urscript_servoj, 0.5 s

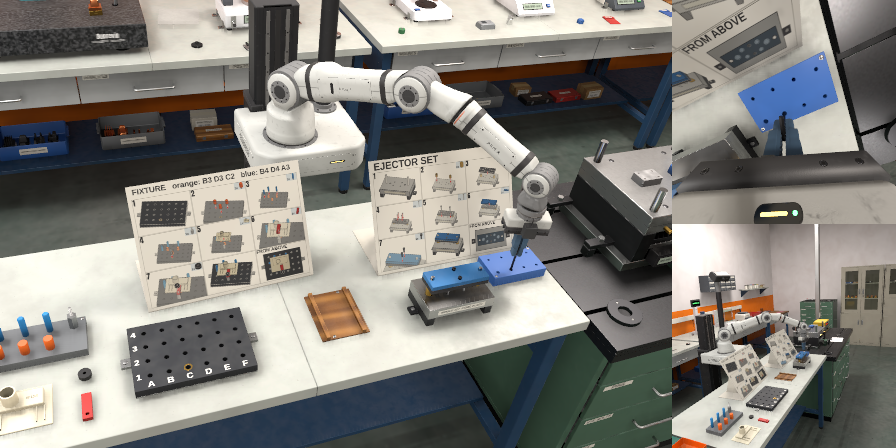R joints -36 67 47 0 66 -124, 655 436 94, 0 0 -100, 35 94 0, 4. Torso joints 562. Base. Camera 1633 -515 1150, -71 31 -63, 34 94 8
servoj([-0.6319, 1.1720, 0.8149, 0.0025, 1.1521, -2.1556])
rq_move(245)
set_torso([0.562])
set_base([0.000, 0.000, 0.0000])

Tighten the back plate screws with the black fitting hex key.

servoj([-0.6322, 1.1977, 0.8183, 0.0025, 1.1234, -2.1554])
rq_move(255)
set_base([0.000, 0.000, 0.0002])
